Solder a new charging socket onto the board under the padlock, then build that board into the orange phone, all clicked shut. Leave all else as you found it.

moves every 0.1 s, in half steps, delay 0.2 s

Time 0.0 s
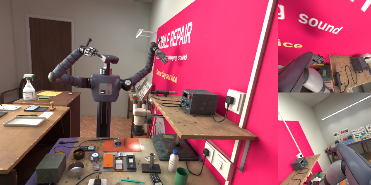C512 R422500547590537479490470405096t515488623i521606624m504606625r487607622l472604602e333552560 L551495616488545412409459491096t515512623i521394624m504394625r487393622l472396602e528529702

hold
R500496500 L500496500
R500486500e500486500 L500486500e500486500
R500474500e500474500 L500474500e502474501
R499462502e500462500 L499462502e502464501
R499454502e502456501 L499454502e498454499
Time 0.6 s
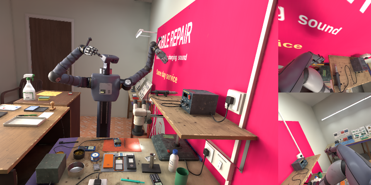C512 R422497547590537479490470405096t515488623i521606624m504606625r487607622l472604602e333549560 L552492616488545412409459491096t515512623i521394624m504394625r487393622l472396602e528526702

R500446500e504450501 L500448500e494448498
R498452499e502454501 L498452499e497454497
R498460499e500460500 L498458499e501460498
R500460500e500460500 L500460500e500460500
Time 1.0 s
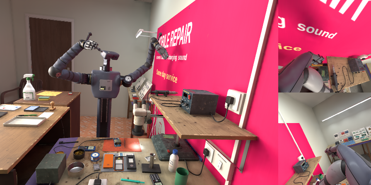C512 R422486547590537479490470405096t515488623i521606624m504606625r487607622l472604602e334539560 L551481616488545412409459491096t515512623i521394624m504394625r487393622l472396602e528515702

R500460500e500458500 L500458500e500458500
R500460500e500458500 L500458500e500458500
R500460500e500460500 L500460500e500460500
R500460500e500460500 L500462500e500462500
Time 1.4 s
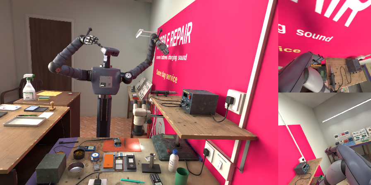C512 R422477547590537479490470405096t515488623i521606624m504606625r487607622l472604602e334530560 L551472616488545412409458491096t515512623i521394624m504394625r487393622l472396602e528506702

R500462500e500462500 L500462500e500462500
R500462500e500462500 L500462500e500462500
R500462500e500462500 L500462500e500462500
R500462500e500462500 L500462500e502462501
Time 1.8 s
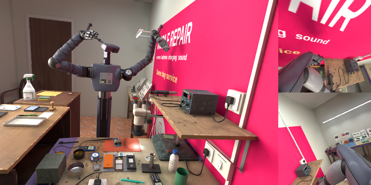C512 R422469547590537479490470405096t515488623i521606624m504606625r487607622l472604602e334521560 L551464616488545412409458491096t515512623i521394624m504394625r487393622l472396602e528498702

R499466502e498464499 L500464500e503464503
R499474502e494470500 L500474500e507472504
R498486499 L500486500
hold
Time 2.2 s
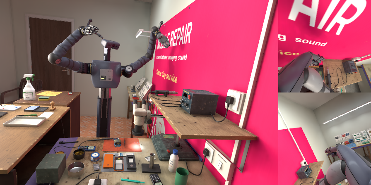C512 R422461547590537479490470405096t515488623i521606624m504606625r487607622l472604602e333514560 L551456616488545412409459491096t515512623i521394624m504394625r487393622l472396602e528490702

hold
hold
hold
L498502499500502500500
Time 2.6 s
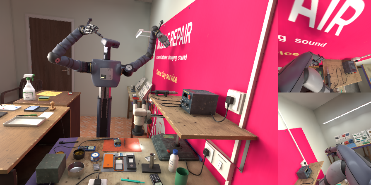C512 R422461547590537479490470405096t515488623i521606624m504606625r487607622l472604602e333513560 L552456616488545412409458491096t515512623i521394624m504394625r487393622l472396602e528490702

L490508486501508498500
L481518468501516496500
L472532451502524494500
L464540439502532494500
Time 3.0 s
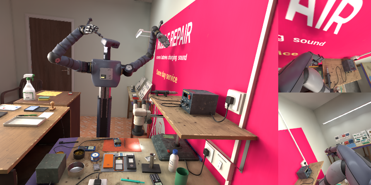C512 R421461547590537479490470405096t515488623i521606624m504606625r487607622l472604602e333513560 L549458613483546413408460497096t515512623i521394624m504394625r487393622l472396602e530491701

L460546436500536494500
L460552436501536492500
L460556438499534491500
L459558440497534490500
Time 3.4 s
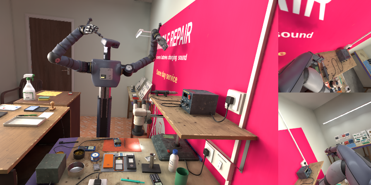C512 R422461547590537479490470405096t515488623i521606624m504606625r487607622l472604602e333513560 L540468600464548420408465519096t515512623i521394624m504394625r487393622l472396602e538497696

L459564442495536490500
L460568444495536490500
L458570448492534491500
L459572452492532491500
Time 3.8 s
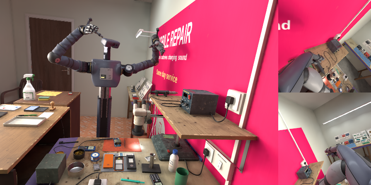C512 R421461547590537479490470405096t515488623i521606624m504606625r487607622l472604602e333513560 L531482587448549430415473544096t515512623i521394624m504394625r487393622l472396602e546508688

L463566460492528491500
L467558468492524491500e536606411
L466556469492522491500e529624383
L463568466491526490500e509632387
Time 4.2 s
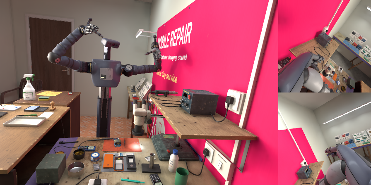C512 R422461547590537479490470405096t515488623i521606624m504606625r487607622l472604602e333513560 L522496579437549440425482563096t515512623i521394624m504394625r487393622l472396602e555528674

L455580466487530489500e488628411
L453588469486530487500
L451588475484528486500
L448588478484528486500
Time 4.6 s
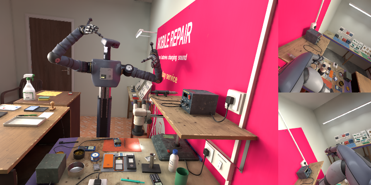C512 R422461547590537479490470405096t515488623i521606624m504606625r487607622l472604602e333513560 L513513571430550449438494579096t515512623i521394624m504394625r487393622l472396602e553556654

L448590480484528486500
L447592482482528485500
L446590486482526485500
L444588492480526485500
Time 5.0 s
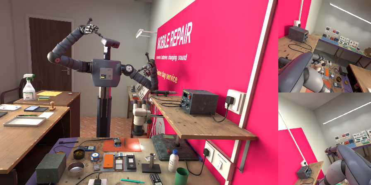C512 R422461547590537479490470405096t515488623i521606624m504606625r487607622l472604602e333513560 L501533567425551458457511589096t515512623i521394624m504394625r487393622l472396602e542579652

L442588495478526484500
L441590499478524484500
L442588502479522482500
L440586503479522482500
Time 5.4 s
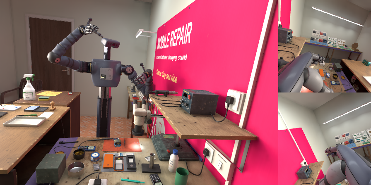C512 R422461547590537479490470405096t515488623i521606624m504606625r487607622l472604602e333513560 L489552566424554463476530593096t515512623i521394624m504394625r487393622l472396602e528595658

L439586507479522482500
L437584510479520480500e441534543
L434582514477520480500
L434580516477520480500
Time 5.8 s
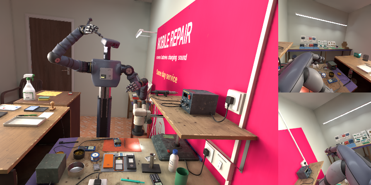C512 R422461547590537479490470405096t515488623i521606624m504606625r487607622l472604602e333513560 L476571567426559466496546589096t515512623i521394624m504394625r487393622l472396602e515604668

L432580519478518478500
L432578521478518478500
L428576524479518476500
L427572528479516476500
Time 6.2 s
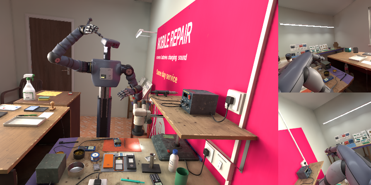C512 R422461547590537479490470405096t515488623i521606624m504606625r487607622l472604602e333513560 L461589571431564466517559579096t515512623i521394624m504394625r487393622l472396602e506607677

L424568531479514474500e463502536
L423566535480514472500e463502534
L422562537480514472500e466500533
L423556540482512471500
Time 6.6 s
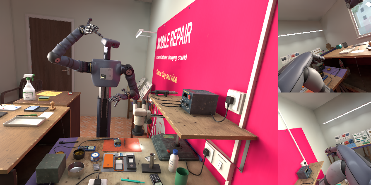C512 R422461547590537479490470405096t515488623i521606624m504606625r487607622l472604602e333513560 L445604578441571463538565566096t515512623i521394624m504394625r487393622l472396602e498608685

L428548539486508472500
L442536533491506478500
L460524524494504485500
L479510512498502493500
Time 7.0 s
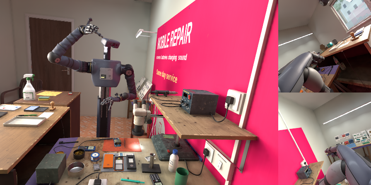C512 R421461547590537479490470405096t515488623i521606624m504606625r487607622l472604602e333513560 L430615585453578458555563555096t515512623i521394624m504394625r487393622l472396602e490607691

hold
hold
hold
B501500500
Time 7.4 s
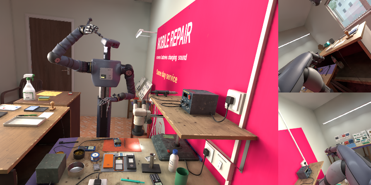C512 R422461547590537479490470405096t515488623i521606624m504606625r487607622l472604602e333513560 L427617587455579458557562554096t515512623i521394624m504394625r487393622l472396602e488607692

B510500500
B524500500
B535500500
B537500500
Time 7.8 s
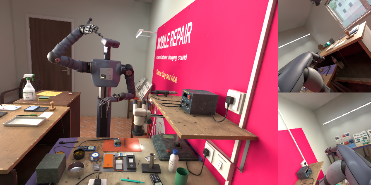C512 R422460545591537478490469405096t515488623i521606624m504606625r487607622l472604602e334513555 L428616584455579457557562554096t515512623i521394624m504394625r487393622l472396602e489607688

B528500500
L499500504 B513500501
B505500507
B506500518
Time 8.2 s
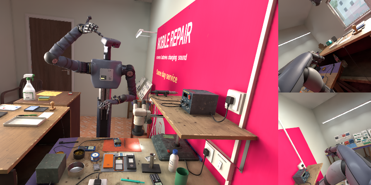C512 R426462528590537479490471405096t515488623i521606624m504606625r487607622l472604602e336513544 L431617569455579459557561555096t515512623i521394624m504394625r487393622l472396602e492607676

L501498504498500499500 B511500531
R510506482 B516501543
R511508479 L506504489 B521501554
B525501561
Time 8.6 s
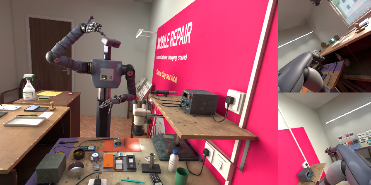C512 R436461529592537486498469405096t515488623i521606624m504606625r487607622l472604602e347513533 L438617568459579454552562559096t515512623i521394624m504394625r487393622l472396602e490607678

B527502567
L501498504 B528502574
R504500501 B530502576
B531502576
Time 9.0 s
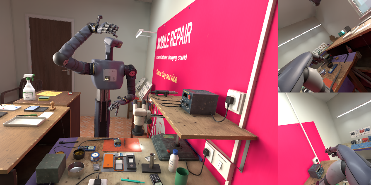C512 R463461524593537506518469406096t515488623i521606624m504606625r487607622l472604602e375513510 L457616563469579446539562568096t515512623i521394624m504394625r487393622l472396602e486607681

B530502576
B528502573
B527502567
B524502559
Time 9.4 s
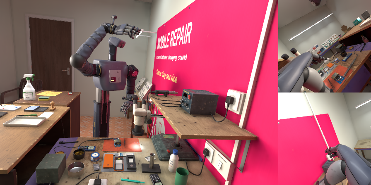C512 R496461524589537527539470413096t515488623i521606624m504606625r487607622l472604602e412513491 L480617561482579441523562575096t515512623i521394624m504394625r487393622l472396602e481607684

B520501550
B516501540
R494498500 B512501530
B507501518
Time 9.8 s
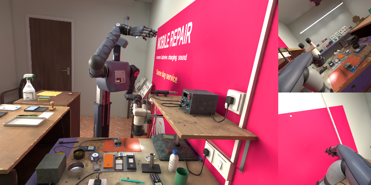C512 R517461529584537540552470420096t515488623i521606624m504606625r487607622l472604602e439513484 L496617564492579439511562578096t515512623i521394624m504394625r487393622l472396602e477607684

hold
R494498500 L496500499
hold
hold
